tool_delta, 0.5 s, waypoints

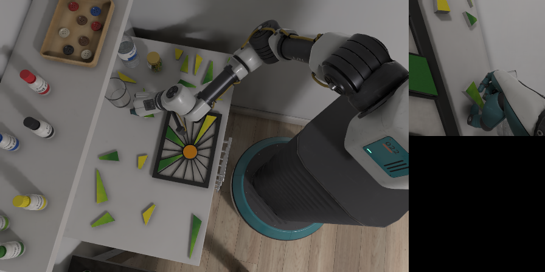R -209 1038 375, -18 88 44, -95 -5 -29, 17, tips 17 25 107, 17 69 108, 6 44 74, -10 40 66, -22 39 59. Base. Camera 1038, -1 97 25, 100 1 0

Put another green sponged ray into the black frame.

R501500501500500500495t501503500i501493500m500500500r500500500l500500500 B499500500
